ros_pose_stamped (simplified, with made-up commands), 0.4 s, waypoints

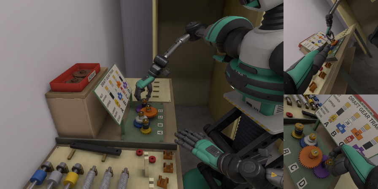R 421 -304 76, 0 0 -100, 99 16 0, 18, tips 15 31 124, 24 63 125, 6 65 125, -10 43 56, -22 42 51. L 318 108 50, 15 -44 -88, -31 83 -47, 30, tips 55 -104 74, 27 -144 97, 4 -153 102, -17 -145 98, -40 -122 85. Base. Camera 578 510 547, -15 -87 -47, -98 19 -3
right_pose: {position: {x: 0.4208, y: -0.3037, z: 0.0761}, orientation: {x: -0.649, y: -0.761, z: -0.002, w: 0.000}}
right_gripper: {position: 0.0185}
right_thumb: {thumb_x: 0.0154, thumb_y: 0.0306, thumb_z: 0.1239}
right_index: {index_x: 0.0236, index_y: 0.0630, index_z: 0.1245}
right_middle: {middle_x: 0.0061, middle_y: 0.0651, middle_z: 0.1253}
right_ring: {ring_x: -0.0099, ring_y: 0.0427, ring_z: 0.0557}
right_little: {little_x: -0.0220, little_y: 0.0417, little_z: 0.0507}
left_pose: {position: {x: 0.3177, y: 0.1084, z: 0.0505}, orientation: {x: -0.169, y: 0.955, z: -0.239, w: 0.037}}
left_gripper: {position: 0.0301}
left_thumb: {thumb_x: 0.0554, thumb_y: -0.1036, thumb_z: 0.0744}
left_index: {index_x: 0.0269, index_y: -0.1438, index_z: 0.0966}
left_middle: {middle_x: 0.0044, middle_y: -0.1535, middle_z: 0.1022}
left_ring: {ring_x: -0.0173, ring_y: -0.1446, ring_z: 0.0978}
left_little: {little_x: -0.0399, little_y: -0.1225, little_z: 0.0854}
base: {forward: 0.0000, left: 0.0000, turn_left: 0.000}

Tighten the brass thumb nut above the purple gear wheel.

right_pose: {position: {x: 0.4233, y: -0.3070, z: 0.0747}, orientation: {x: -0.911, y: -0.412, z: -0.003, w: -0.001}}
right_gripper: {position: 0.0035}
right_thumb: {thumb_x: 0.0153, thumb_y: 0.0496, thumb_z: 0.1180}
right_index: {index_x: 0.0224, index_y: 0.0571, index_z: 0.1229}
right_middle: {middle_x: 0.0054, middle_y: 0.0540, middle_z: 0.1208}
right_ring: {ring_x: -0.0100, ring_y: 0.0422, ring_z: 0.0561}
right_little: {little_x: -0.0214, little_y: 0.0411, little_z: 0.0507}
left_pose: {position: {x: 0.3181, y: 0.1083, z: 0.0504}, orientation: {x: -0.169, y: 0.956, z: -0.239, w: 0.037}}
left_gripper: {position: 0.0300}
left_thumb: {thumb_x: 0.0558, thumb_y: -0.1038, thumb_z: 0.0736}
left_index: {index_x: 0.0275, index_y: -0.1429, index_z: 0.0970}
left_middle: {middle_x: 0.0043, middle_y: -0.1528, middle_z: 0.1018}
left_ring: {ring_x: -0.0174, ring_y: -0.1447, ring_z: 0.0977}
base: {forward: 0.0000, left: -0.0001, turn_left: 0.000}
